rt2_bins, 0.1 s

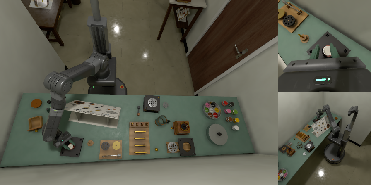R 692 -202 878, 49 41 -77, 64 -77 0, 35. Base. Camera 700 159 2003, -37 15 -92, 5 99 14

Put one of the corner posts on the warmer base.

0 126 143 134 127 130 132 175 128 128 128
